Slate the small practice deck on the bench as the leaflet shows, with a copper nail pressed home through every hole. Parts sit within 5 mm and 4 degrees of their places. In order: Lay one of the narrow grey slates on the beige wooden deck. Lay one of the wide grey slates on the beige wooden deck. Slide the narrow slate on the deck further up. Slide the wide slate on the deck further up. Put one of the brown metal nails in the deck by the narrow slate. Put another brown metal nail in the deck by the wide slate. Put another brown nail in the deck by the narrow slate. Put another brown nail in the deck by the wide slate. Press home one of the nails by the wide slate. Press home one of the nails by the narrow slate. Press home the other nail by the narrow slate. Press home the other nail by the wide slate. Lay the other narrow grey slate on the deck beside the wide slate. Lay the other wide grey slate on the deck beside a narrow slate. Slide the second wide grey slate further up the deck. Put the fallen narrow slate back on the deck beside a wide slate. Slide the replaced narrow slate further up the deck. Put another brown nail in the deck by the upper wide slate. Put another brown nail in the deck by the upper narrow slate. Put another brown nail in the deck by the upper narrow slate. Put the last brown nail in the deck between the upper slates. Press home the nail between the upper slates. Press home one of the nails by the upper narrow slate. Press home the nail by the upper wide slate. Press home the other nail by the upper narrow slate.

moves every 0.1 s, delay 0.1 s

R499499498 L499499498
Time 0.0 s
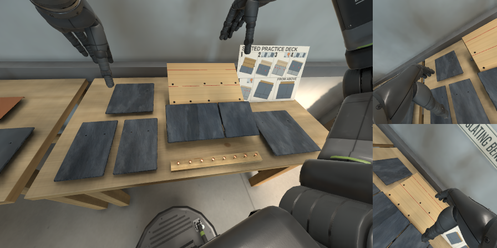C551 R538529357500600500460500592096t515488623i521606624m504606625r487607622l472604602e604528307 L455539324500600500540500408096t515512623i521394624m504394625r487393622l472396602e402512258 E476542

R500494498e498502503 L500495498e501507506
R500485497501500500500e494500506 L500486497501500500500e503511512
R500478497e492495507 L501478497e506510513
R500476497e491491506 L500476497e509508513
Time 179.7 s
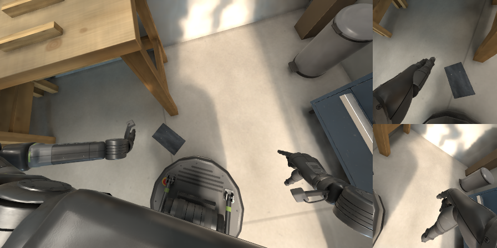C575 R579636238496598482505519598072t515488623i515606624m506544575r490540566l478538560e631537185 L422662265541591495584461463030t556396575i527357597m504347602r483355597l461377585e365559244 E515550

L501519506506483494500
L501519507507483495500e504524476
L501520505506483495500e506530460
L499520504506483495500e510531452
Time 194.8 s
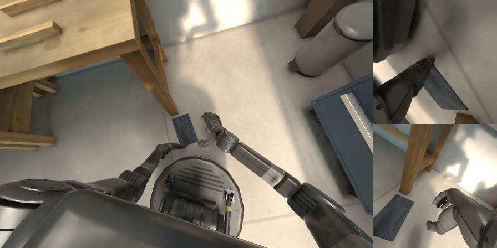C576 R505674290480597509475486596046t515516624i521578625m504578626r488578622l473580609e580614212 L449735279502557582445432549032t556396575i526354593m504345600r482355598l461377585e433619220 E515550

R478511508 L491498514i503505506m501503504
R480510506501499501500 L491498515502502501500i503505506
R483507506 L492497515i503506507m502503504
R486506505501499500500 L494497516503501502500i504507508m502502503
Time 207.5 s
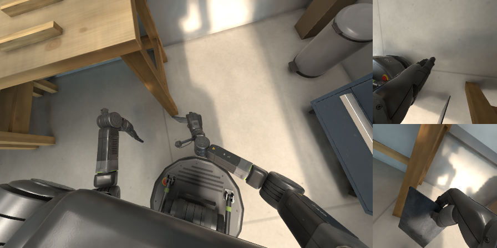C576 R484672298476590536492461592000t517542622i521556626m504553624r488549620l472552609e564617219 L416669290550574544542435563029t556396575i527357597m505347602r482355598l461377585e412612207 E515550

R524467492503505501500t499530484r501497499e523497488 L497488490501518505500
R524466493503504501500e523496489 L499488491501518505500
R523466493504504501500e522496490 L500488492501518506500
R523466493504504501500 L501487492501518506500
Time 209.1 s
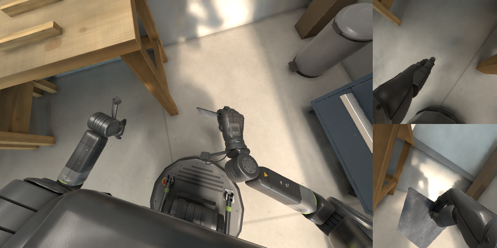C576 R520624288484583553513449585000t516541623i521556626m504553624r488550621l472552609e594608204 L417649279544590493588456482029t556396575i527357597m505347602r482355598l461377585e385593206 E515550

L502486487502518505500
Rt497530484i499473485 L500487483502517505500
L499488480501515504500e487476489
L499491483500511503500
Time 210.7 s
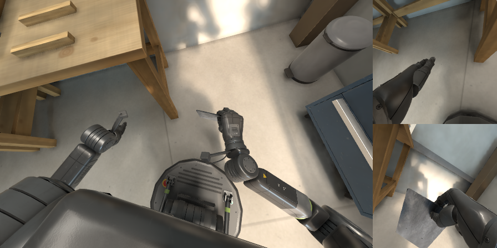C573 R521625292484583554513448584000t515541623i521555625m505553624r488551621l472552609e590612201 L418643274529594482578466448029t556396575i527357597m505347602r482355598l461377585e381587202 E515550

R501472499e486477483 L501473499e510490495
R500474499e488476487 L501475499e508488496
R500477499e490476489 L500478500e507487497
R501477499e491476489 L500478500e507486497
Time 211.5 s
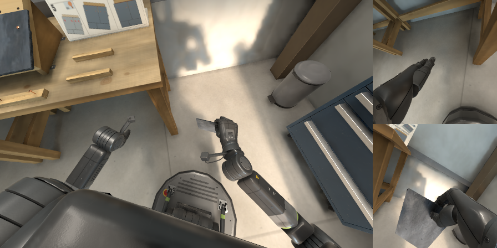C565 R526633309485582555514447583000t515541623i521555625m505553624r488551621l472552609e584620205 L422652292529594482577466446029t556396575i527357597m505347602r482355598l461377585e392605216 E515550

R501478499e491477491 L501479499e506484497
R501477499e491477492 L500479499e506484497
R501478499e491478492 L500478499e506484497
R500479499e491479492 L500479500e506484498
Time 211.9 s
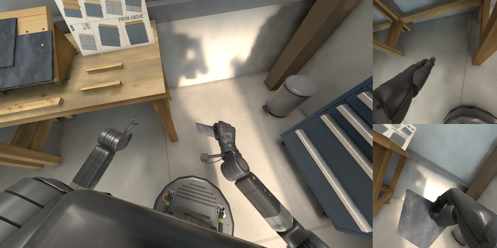C562 R528637316486582555514447583000t515540623i521555625m505553624r488551621l472552609e582623209 L425656300529594482577466446029t556396575i527357597m505347602r482355598l461377585e397610223 E515550

R501479499500500501500e491479493 L501480500e507484498
R501479499e491479493 L501480500e507484498
R500477499e490479493 L500479499e507484498
R500478500e490480493 L500480499e507484498
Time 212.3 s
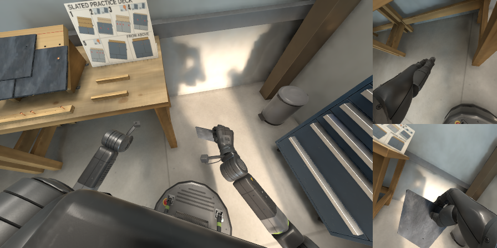C558 R530641323485582555515447584000t515540623i521555625m505553624r488551621l472552609e579625212 L427659307529594482577466446029t556396575i527357597m505347602r482355598l461377585e402615229 E515550

R501480500500500500500e490480493 L500480499e507484498
R501481499e489480493 L501481500499500500500e508484499
R501479499e488480492 L501479500e509484499
R501481499t498531484r500496498e486480492 L500481500e510485498
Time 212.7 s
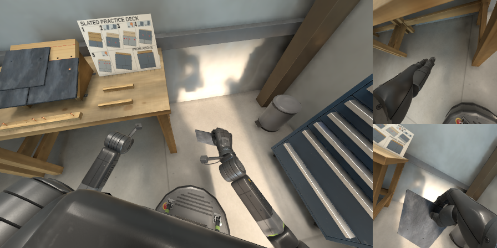C556 R532643328485583554515447584000t515540623i521555625m505553624r488551621l472552609e576627214 L428661312529594481577466446029t556396575i527357597m505347602r482355598l461377585e407618234 E515550

R500484499e485481491 L500485499e511485496
R501489500500500500500e485487492 L501490499e511490496
R501495500e486495494 Le510498498
R501499500e492501496
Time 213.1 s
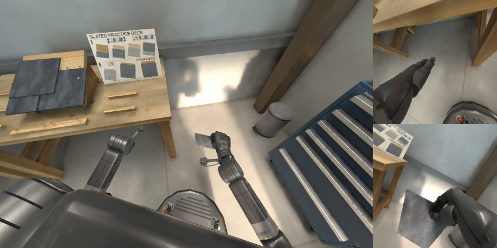C554 R533646332485583554515448584000t515540623i521555625m505553624r488551621l472552609e572629216 L429664316529594481577466446029t556396575i527357597m505347602r482355598l461377585e411622236 E515550

Re497501499
hold
hold
R509487499502501501500 L501491503503504501500
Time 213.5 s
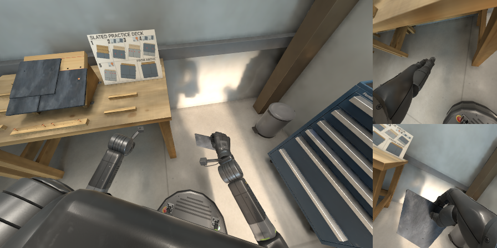C554 R533647332486583554515448584000t515540623i521555625m505553624r488551621l472552609e570630215 L429664315529594481577466446029t556396575i527357597m505347602r482355598l461377585e412623236 E515550

R519477498503502501500 L502482506506508501500
R527469498504503500500 L503475509509512501500
R530466498504503500500 L504472513511515501500
R530464498505504500500 L504471515512516502500
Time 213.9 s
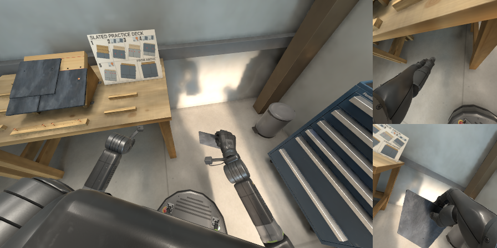C554 R539639331487581557517445582000t515540623i521555625m505553624r488551621l472552609e575629214 L429659318526596486571471436029t556396575i527357597m505347602r482355598l461377585e409621236 E515550

R530465498505504501500 L504471516512515502500
R530465498504504501500 L504470516512515501500
R530464498505503500500 L504470515512515501500
R529464499505503500500e523491502 L503471514512516501500
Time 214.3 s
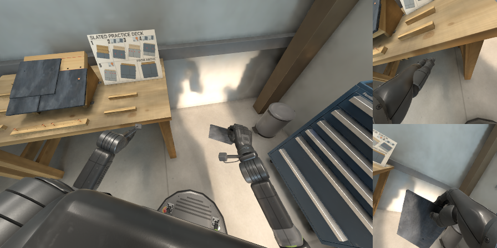C554 R552625330489578562522441578000t515540623i521555625m505553624r488551621l472552609e583626213 L431647325522598497555486418029t556396575i527357597m505347602r482355598l461377585e403618236 E515550

R528463499505503500500t499531484m500490495r501495498l501498499e523490504 L503471513512516501500
R527462500506503500500e520490505 L503471513512515501500
R525462501506503499500e518491506 L503471512512515501500
R523460502506503499500e518490508 L502470512512515501500
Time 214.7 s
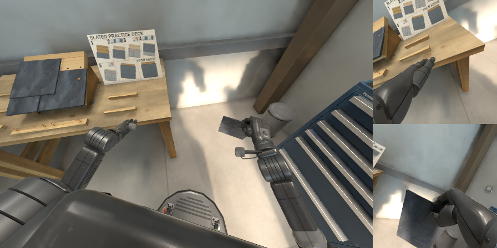C554 R565608330493573568525435572000t515540623i521555625m504552624r488551621l473552609e594621215 L432633332520597511531504405029t556396575i527357597m505347602r482355598l461377585e394611236 E515550

R521459502507502499500e517490509 L502470511512515501500
R519459502507501499500 L504469511512515502500
R518458503507501499500 L506467511511516502500
R517457505508501499500 L509462514511516503500
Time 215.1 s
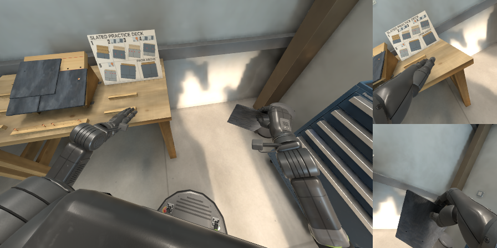C554 R573591331496567574526429565000t515540623i521555625m504552624r488550621l473551609e602617220 L433620337522595523509522403029t556396575i527357597m505347602r482355598l461377585e387604238 E515550

R515457505508501499500 L512458516510515503500
R514457505508501498500 L518455520507513505500
R513458505508501498500 L522456521504510506500
R512463505508500499500i498473484e513487514 L523461519502506506500
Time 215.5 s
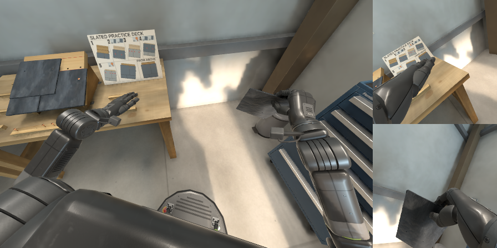C554 R579576333498560580525423558000t515540623i521555625m504552624r488550621l473551609e606613225 L438605343522593530489533406029t556396575i527357597m505347602r482355598l461377585e381598248 E515550

R510469504507500499500e512487511 L522468515499503505500e486458551
R509471503506500499500e509489511 L522471512498501505500e488451547
R509471502506500499500 L519470508499500505500e496459542
R509473502506500499500 L516471503499500505500e509486537
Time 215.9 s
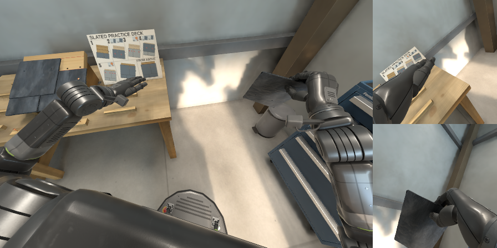C554 R583562335499553585524418551000t515540623i521555625m504552624r488550621l473552609e611607231 L447590350515595528480531407029t556396575i527357597m505347602r482355598l461377585e375580270 E515550

R508474502506500499500 L517470500499501505500e520506539
R507474502505501499500 L517471498498502504500e522505538
R507476502505501499500 L515473496499502504500e519497533
R505484501 L510482496499501503500e512495522
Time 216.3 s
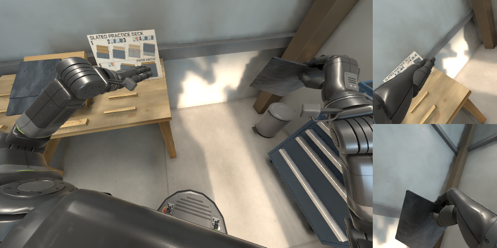C554 R587550337500547588523414546000t515540623i521555625m504552624r488550621l473552609e614603236 L454578350508596525477527406029t556396575i527357597m505347602r482355598l461377585e383577289 E515550

R502491499 L504491497
hold
L499498499501500500500
hold
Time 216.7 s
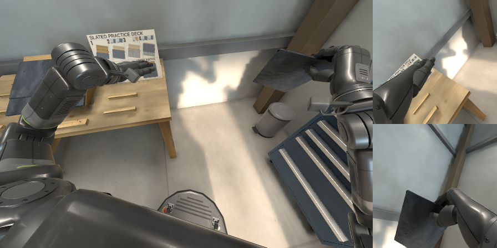C554 R588547337501545589522413544000t515540623i521555625m504552624r488550621l473552609e615602237 L456574349506597525476525406029t556396575i527357597m505347602r482355598l461377585e384576292 E515550

hold
hold
hold
L500499498
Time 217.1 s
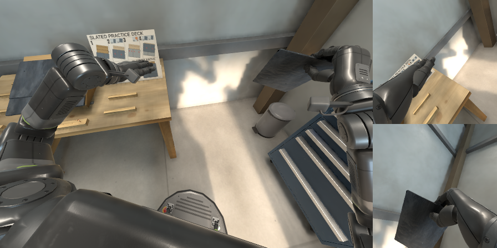C554 R588547337501545589522413544000t515540623i521555625m504552624r488550621l473552609e615602237 L456574350506597525476526407029t556396575i527357597m505347602r482355598l461377585e384576292 E515550

hold
hold
hold
E494488
E480463
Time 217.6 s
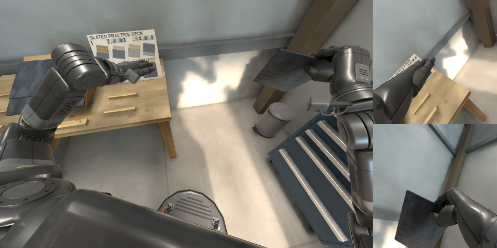C554 R588547337501545589522413544000t515540623i521555625m504552624r488550621l473552609e615602237 L456574349506597525476526407029t556396575i527357597m505347602r482355598l461377585e384576292 E515550

E465435
E456419
E459426
R500498499502500500500 E473451
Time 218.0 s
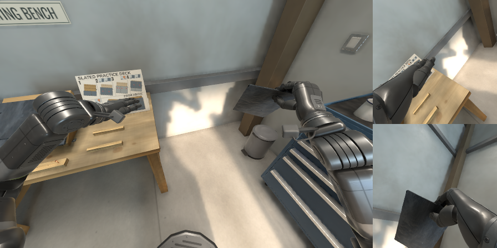C537 R570553346486545588515413547000t515540623i521555625m504552624r488550621l473552609e612608251 L438580337502597526491526404029t556396575i527357597m505347602r482355598l461377585e376582269 E506533

hold
hold
hold
hold
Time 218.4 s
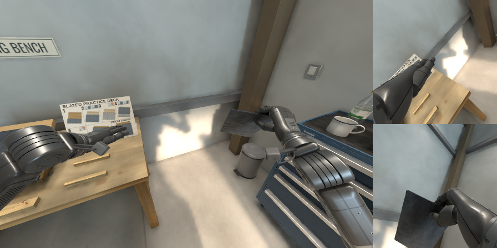C533 R564555349482545588513413547000t515540623i521555625m504552624r488550621l473552609e611610255 L433582333501597526495526404029t556396575i527357597m505347602r482355598l461377585e374584262 E503528

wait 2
B500501500
B499506502
B498514507
Rt500531484i498473484m501490494r501497498l499499500 B496524511
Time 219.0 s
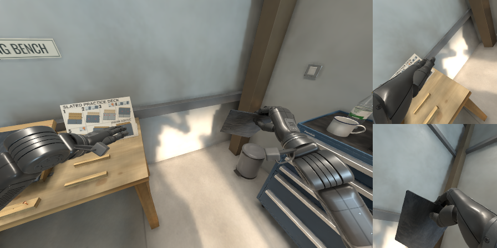C533 R564555349482545588513413547000t515540623i521555625m504552624r488550621l473552609e609610255 L432582333500597526495526404029t556396575i527357597m505347602r482355598l461377585e372584262 E503528

B495533515
B493542519
B492549523
B491556525
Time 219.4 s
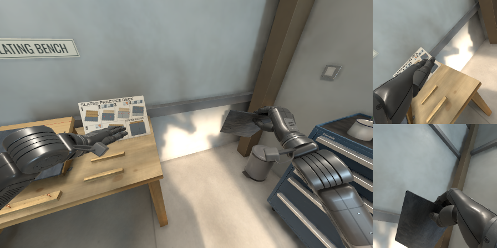C533 R563555349482545588513413547000t515539623i521555625m503552624r488551620l471551609e613610255 L432582333501597526495526404029t556396575i527357597m505347602r482355598l461377585e376584263 E503528

Rt500532484r500498499l501499500 B490561527
B489564529
B488566530
B488567531
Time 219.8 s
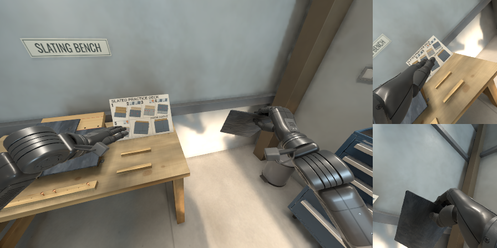C533 R564555349482545588513413547000t515539623i521555625m503552624r488551621l472552609e615610254 L433582333501597526495526404029t556396575i527357597m505347602r482355598l461377585e378584263 E503528

B488565530
B489563529
B490560527
L502498499 B491555525
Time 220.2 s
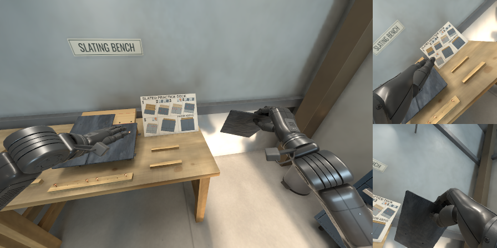C533 R564555349482545588513413547000t515539624i521554625m503552624r488551621l472552609e615610255 L433582333501597526495526404029t556396575i527357597m505347602r482355598l461377585e378584264 E503528

Rl502498499 B491550523
B493542519
B494534516
B496524511
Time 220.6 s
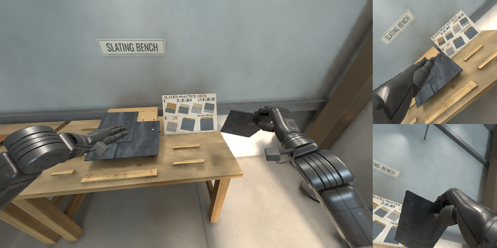C533 R564555349482545588513413547000t515539624i521555625m503552624r488551621l472551609e614610255 L433582333501597526495526404029t556396575i527357597m505347602r482355598l461377585e377584263 E503528

B498516507
B500507503
B503507502
B507515504
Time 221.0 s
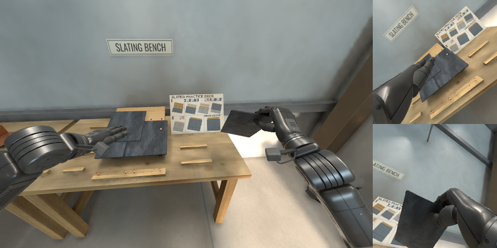C533 R565555349482545588513413547000t515539623i521555625m503552624r488551621l472551609e612610255 L433582333501597526495526404029t556396575i527357597m505347602r482355598l461377585e375584263 E503528

B511526507
B515537511
B518547513
B521555515
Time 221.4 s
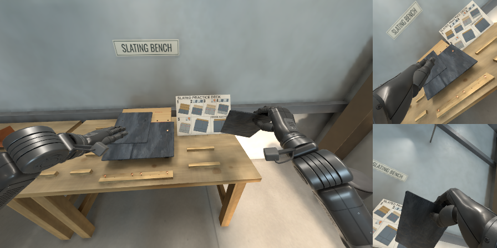C532 R563555349482545588513413547000t515539624i521554625m503552624r488551621l472551609e612610255 L432582333501597526495526404029t556396575i527357597m505347602r482355598l461377585e375584262 E503528

B523559516
B524561517
B525563517
B525561517
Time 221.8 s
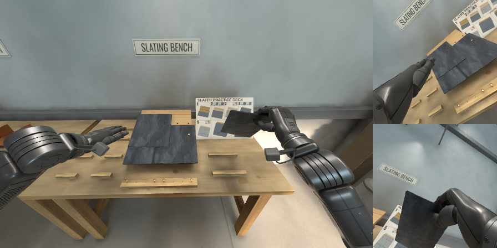C533 R564555349482545588513413547000t515539624i521554625m503552624r488551621l472551609e614610253 L433582333501597526495526404029t556396575i527357597m505347602r482355598l461377585e377584261 E503528

B523558516
B521554515
B519547513
B515537511
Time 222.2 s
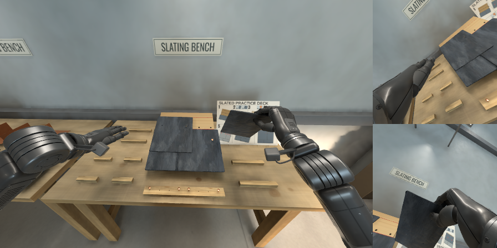C533 R564555349482545588513413547000t515539624i521554625m503552624r488551621l472551609e614610253 L433582333501597526495526404029t556396575i527357597m505347602r482355598l461377585e377584261 E503528

B511527507
Rr500499500l502497499 B507517504
hold
hold
